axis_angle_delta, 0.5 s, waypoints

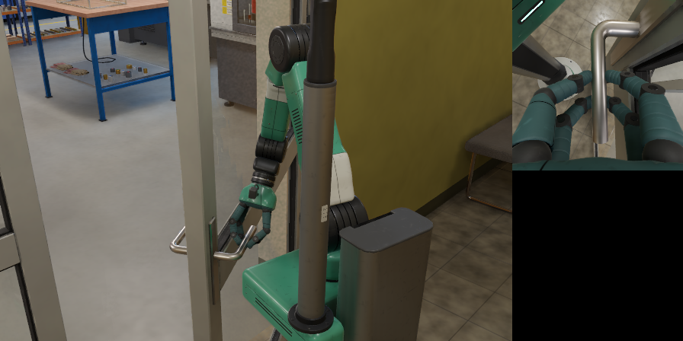R 294 79 1017, -26 48 -84, 75 65 14, 12, tips 18 -12 146, 18 16 145, -18 5 146, -18 -4 145. Camera -727 701 1775, 76 -49 -42, -54 -84 -1

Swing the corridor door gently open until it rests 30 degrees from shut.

position: 0.0 0.1 0.1; gripper: 2.0; thumb: 0.0 -0.5 0.0; index: 0.0 0.5 0.0; middle: 0.0 0.4 0.1; ring: 0.0 -0.5 0.1
